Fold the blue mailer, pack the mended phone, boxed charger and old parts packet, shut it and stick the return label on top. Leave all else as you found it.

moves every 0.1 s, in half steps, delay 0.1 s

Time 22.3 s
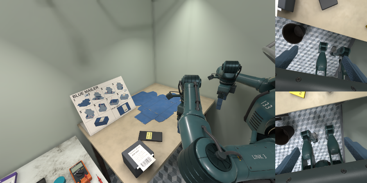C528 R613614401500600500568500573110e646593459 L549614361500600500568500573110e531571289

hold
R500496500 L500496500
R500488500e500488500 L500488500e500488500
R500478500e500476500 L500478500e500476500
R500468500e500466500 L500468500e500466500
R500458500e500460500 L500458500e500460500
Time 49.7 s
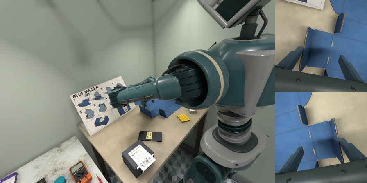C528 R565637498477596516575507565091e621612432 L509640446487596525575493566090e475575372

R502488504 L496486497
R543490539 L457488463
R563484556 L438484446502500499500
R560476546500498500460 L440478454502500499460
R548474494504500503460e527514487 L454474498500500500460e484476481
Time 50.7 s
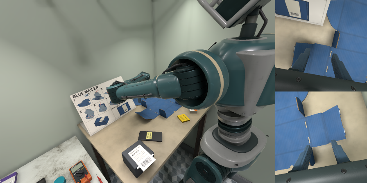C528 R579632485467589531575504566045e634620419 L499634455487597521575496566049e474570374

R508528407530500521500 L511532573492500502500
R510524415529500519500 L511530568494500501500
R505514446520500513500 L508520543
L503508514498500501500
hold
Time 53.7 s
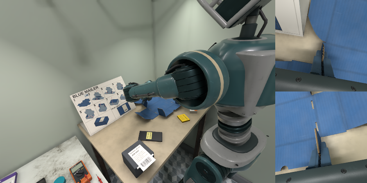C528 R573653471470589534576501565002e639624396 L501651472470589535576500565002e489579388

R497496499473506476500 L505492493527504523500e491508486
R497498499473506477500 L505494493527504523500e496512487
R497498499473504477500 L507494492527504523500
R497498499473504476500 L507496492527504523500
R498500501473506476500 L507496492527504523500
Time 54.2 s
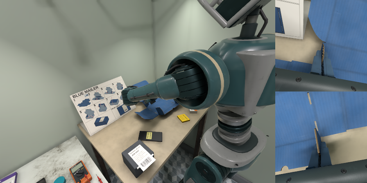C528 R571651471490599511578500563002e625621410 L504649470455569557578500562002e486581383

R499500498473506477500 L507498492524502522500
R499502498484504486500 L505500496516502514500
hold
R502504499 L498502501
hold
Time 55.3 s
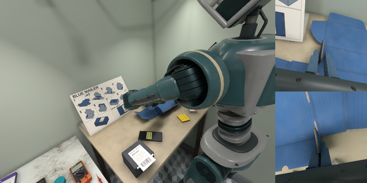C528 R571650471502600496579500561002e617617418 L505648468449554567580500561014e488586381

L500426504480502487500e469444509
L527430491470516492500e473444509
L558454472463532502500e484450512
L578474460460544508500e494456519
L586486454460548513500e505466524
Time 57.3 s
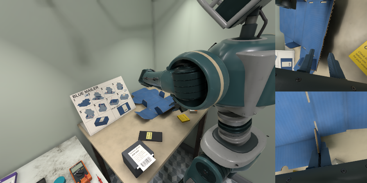C528 R571650471502600496579500561002e617617418 L552644438457571556543571444034e510568406

L502502504
L506516522
L508530540500498500500
L501538544
L492534537502500499466
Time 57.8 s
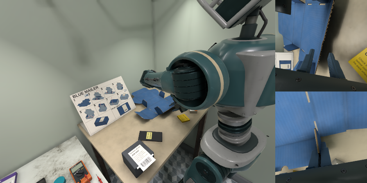C528 R571650471502600496579500561002e617617418 L553646441457570556543571444034e512570407

L490522520
L495506507500500500500
L500500500
hold
hold
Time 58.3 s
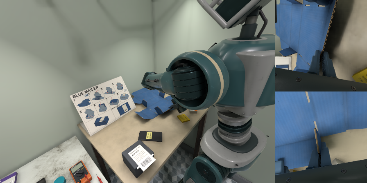C528 R571650471502600496579500561002e617617418 L551652448456570556543572445005e513572406

R501504502499500498512
hold
hold
hold
R498492501503498501536 L500502500496500497500
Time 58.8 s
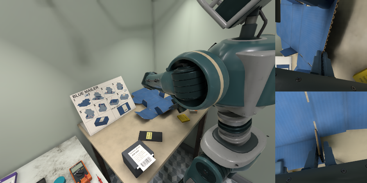C528 R571651471503600496579500561014e617617418 L551652448456569557543572445003e514572406

R495454509518488514500 L499500503488500488500
R493420517532476525540 L496496506477500480500e467472496
R483426528530460521540 L495494509471500476500
R469454542520446510540 L494494510471502476500
R462478550511438499536 L494496510471502476500
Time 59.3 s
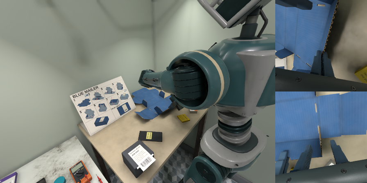C528 R569638474490599513567497574050e622618418 L551651449463581546550559436003e508568406

R459494549505434491500 L494496510471500476500
R459502549504434489500 L494498510473500476500
R460502551504436489500 L491500509473500476500
R459502549502436490500 L493500508473500476500
R460502551502436490500 L494500510472500478500
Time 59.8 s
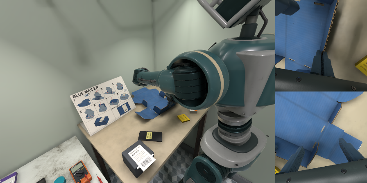C528 R559635488488599512513489599086e619609436 L549649451482596523559529425003e501565403

R460502551504436489500 L494502510472500478500e499504498
R460502551504436489500 L493502508473500477500e498506496
R460502551503434488500 L495504504484500486500
R463500547504440489500 L498504501
R476498527502462495500
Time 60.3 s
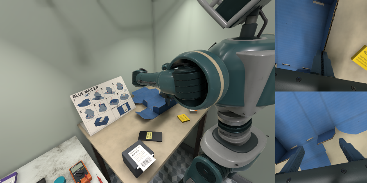C528 R548636502493599508453489588086e609592449 L547649454499600500562501421003e500566402

hold
R498502501
R500502500
hold
hold
R499502498
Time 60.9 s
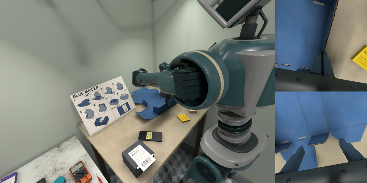C528 R545636505494599508439490579086e605587451 L547649454499600501562501421003e500566402

hold
R499502498
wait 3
R502524499 L500508500
R504546498 L500512500
R504558500 L500516500
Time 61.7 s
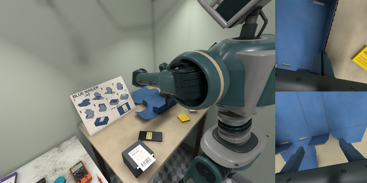C528 R545638505494599508439490579086e605587450 L547649454499600501562501421003e500566402

R504552500 L499518498
R513532489499500498500 L499520498
R518508478496500497500
R520488477493500495500
R518480478488500490500
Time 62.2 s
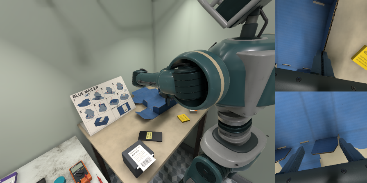C528 R548647502495600507439491579087e607592448 L547649454499600501562501421003e500566402

R520478477486500489500
R524480473486500489500
R527488469487500491500
R527496469
R528504466493500495500
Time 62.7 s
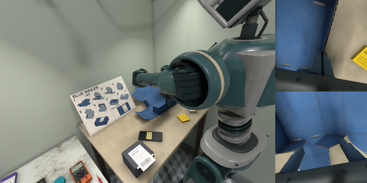C528 R552640496501600499438502579087e609593449 L547649454499600501562501421003e500566402

R528510466
R526518467497502499500
R525524470501500502472
R517524481500500500500
R509522491e503512488
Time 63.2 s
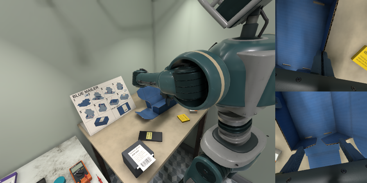C528 R558639488500600500439500579086e619601445 L547649454499600501562501421003e500566402

R504520498496500497500
R504518498
hold
hold
hold
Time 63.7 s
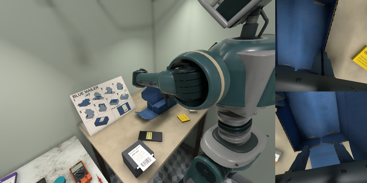C528 R560642486500600500439500579060e619603443 L547649454500600501561501421003e500566402

L501516497497500499519
L501512497
L501510497
R502514499500500500504 L497494499
L485454492
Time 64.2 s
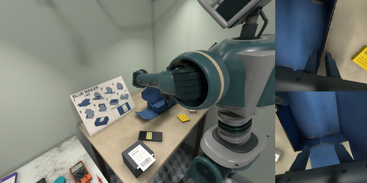C528 R560642486500600500439500579059e619603443 L547650453500600500561500421022e500567402

L471424485503494501485
L458432483506474499500
R502516499497500499500 L448458481508454498500e444468463
L444478481510442497500
L444488481511438499500
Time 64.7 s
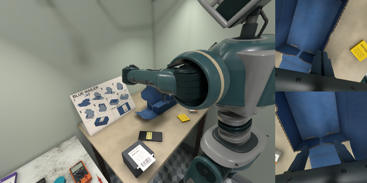C528 R560641486500600500439499579063e620603443 L537635449500600505578503438003e489558396

L443492483511438499500
L443494483511438499500
L443494483513436498500
L443492483513436498500e465492455
L442492481513436498500
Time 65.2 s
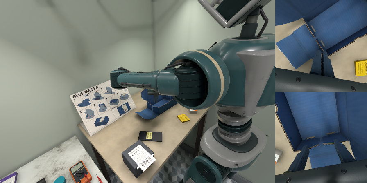C528 R560641486499600501439499579063e620603443 L522633444495599516600506493003e477557383

L442492481511436499500
L437496480510436497500
L431500476511438499500
L416508470510448502500
L409518464505462502500e476496441
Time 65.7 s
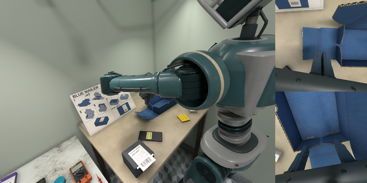C528 R560641486499600501439499579063e619603443 L504631438485597521586502550003e469557371

L406528463500478504500
L415532466496492506500
L447524477
hold
hold
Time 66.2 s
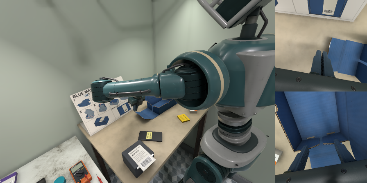C528 R560641486500600501439499579063e620603443 L485637429479596519579505562003e464557357

hold
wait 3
L500502504
hold
hold
hold
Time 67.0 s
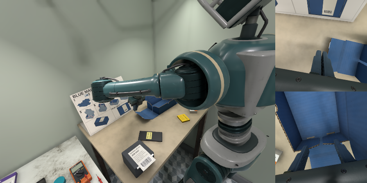C528 R560641486499600501439499579063e619603443 L485637430479596519579505561003e464557357

L500526500501500497500
L498550501503500496500
L498560501505500496500
L500558500505500493500
L504560505507500492500
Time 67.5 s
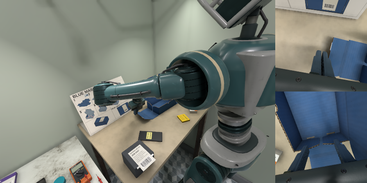C528 R560641486499600501439499579063e620603443 L485647430482596521579501562003e465562357

L511552513508500489506e506522504
L527508524512500483500e502506499
L542458535518500478514e495488489
L547442537520500477500
L543452534518502478518
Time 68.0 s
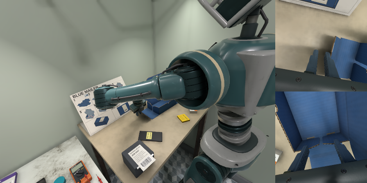C528 R560641487500600501439499579063e620603443 L491648435496595532577482561019e465565356

L540462532518502478500
L538470533517500476520
L541480534517500476500
L541488534518500478519
L538500533516500479500
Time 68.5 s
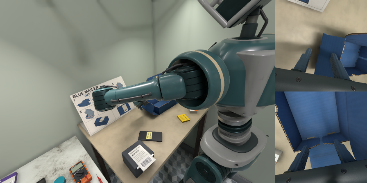C528 R560641487500600501439499579062e620603443 L502640443516587547571457555052e464565354

L535508532516500479520
L531512527515500481500e506516508
L527514523511500486510
L522516518
L519516515495500504487
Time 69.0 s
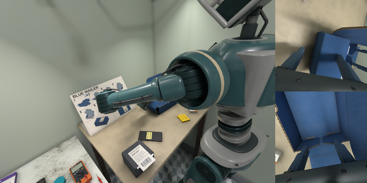C528 R560641487500600501439499579063e619603443 L511642450529576558562439549081e466570355

L515510513489500514500
L514506511485500519477
L514500511484502521500
L515498513484502521483
L515498513485500519500
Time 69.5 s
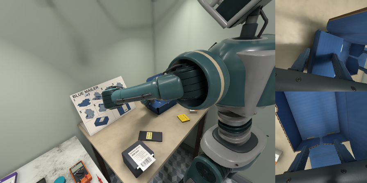C528 R560641487500600501439499579063e619603443 L515643453518585549570454554051e469571364

L515500513485500519489
L514504511485500519500
L512508512485500519500
L508520507481500520500
L504530505477500527500
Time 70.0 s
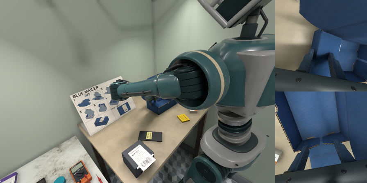C528 R560641487500600501439499579063e619603443 L519643456501593537577475559036e475569377

L500534500476500529500e545496560
L497532499476500529500
L495530498476500527500
L494526496477500527494
L493516495486500518500
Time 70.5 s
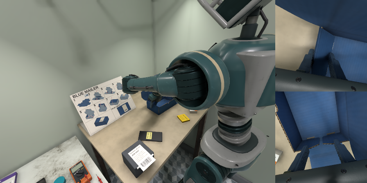C528 R560641487500600501439499579062e619603443 L519650456479596518579506561036e487569392

L494506496496500506490
L494502496500500500490
L494502496500500500490
L494502496500500500490
L494502496501500497490
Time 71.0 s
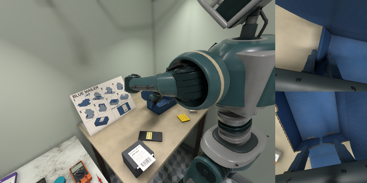C528 R560641487499600501439499579063e619603443 L517652455472595514578515561023e490570394

L494502496504500494490
L495502498506500490490
L495502498507498488491
L496502500508498489491
L496500500504500494492
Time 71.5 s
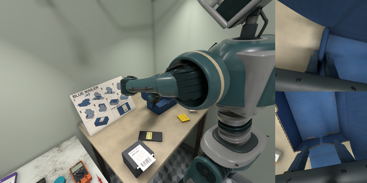C528 R560641487499600500438499579062e619603443 L517652455482596520579502562014e485570389

L496500500502500499493
L496502500500500500494
L496500500498500501494
hold
hold
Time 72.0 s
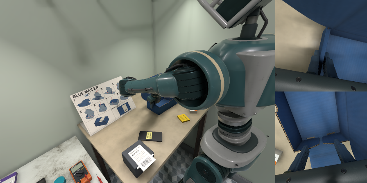C528 R560641487499600500439499579062e619603443 L517652454483596522579500561011e484570388

L496502502500500500500
hold
hold
L498500501
hold
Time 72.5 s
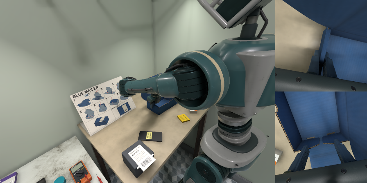C528 R560641486499600501439499579062e619603443 L517652454483596522579500561010e484570387

hold
L495506503511500508506
L494510505522500518500e502504499
L492516506527498523500e504508500
L492520506527500523500
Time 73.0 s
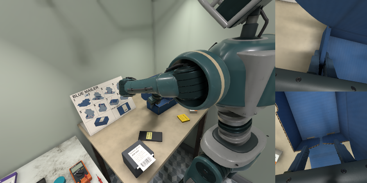C528 R560641487499600501439499579062e619603443 L517652455475591532579500561010e484571387

L493524503523500520506
L493530503519498515500
L495534503
L496536502501500502500
L498536501
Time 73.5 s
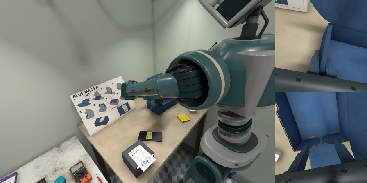C528 R560641486499600501439499579062e619603443 L516655456464581547579500561010e486575387

L499540498
L497538499
hold
hold
hold
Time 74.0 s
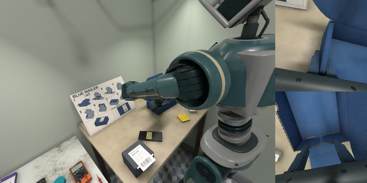C528 R560641486499600501439499579063e619603443 L516657456465582545579500561010e486576387

L498532501
R504502503497504499460
R505472511498512501460
R508454521500526504460
R512462525503546510460
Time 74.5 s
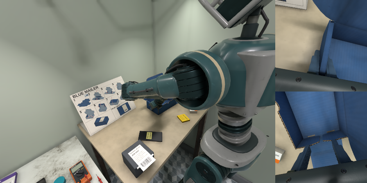C528 R561637487499600500444499583049e620603444 L516657456465582545579500561010e486576387

R517482525502560513463
R521494525502564513500
R521496525502566513500
R521496525502564513500
R519494526502564513500
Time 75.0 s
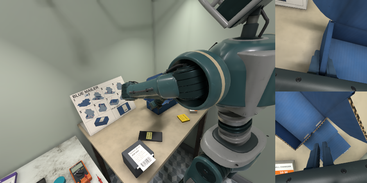C528 R567632493488599506498494600004e622605441 L516657456465582545579500561010e486576387

R521496525501564511500
R524496526501564511500
R528498531502564513500
R535500536503564512500
R545506543503564510500e500512482
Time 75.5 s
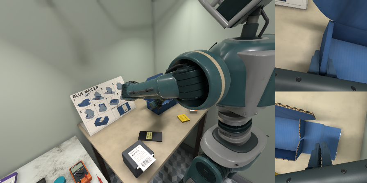C528 R574630500483597516556496583004e623609437 L516657456465582545579500561010e486576387

R556514551503552507500
R569526560506528499500
R564526554505510496500
R533516531503502496500
hold
